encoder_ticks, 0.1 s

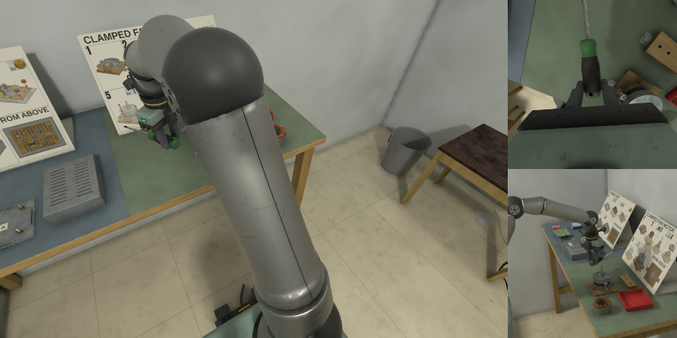R joints -12 24 -7 89 3 66 150, 574 60 83, 1 0 -100, 57 -82 1, 33. Torso joints 329. Base. Camera 2 112 539, 59 -33 -74, -48 -88 0
1915,2321,1967,3062,2081,2803,3750,33,329,0,0,2048

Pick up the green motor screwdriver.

1890,2327,1959,3093,2089,2771,3830,0,329,0,0,2048
